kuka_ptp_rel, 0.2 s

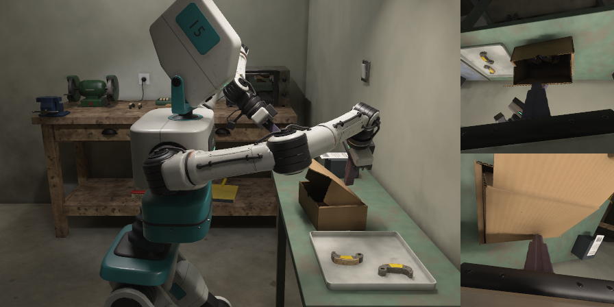R joints 105 18 -95 67 123 -72 38, 556 22 972, 2 51 -86, -15 85 50, 0. L joints 150 25 -105 132 92 -65 111, 393 20 1060, 69 -18 -70, 6 98 -20, 0. Torso joints 260. Base. Camera 254 -1210 1418, -4 96 -28, 100 4 -1

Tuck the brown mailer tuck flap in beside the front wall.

R: PTP_REL {A1 -0.29, A2 -0.44, A3 0.20, A4 -0.94, A5 0.17, A6 -0.51, A7 -1.11}
L: PTP_REL {A1 -0.60, A2 -0.53, A3 -0.90, A4 0.94, A5 -2.33, A6 0.50, A7 2.07}
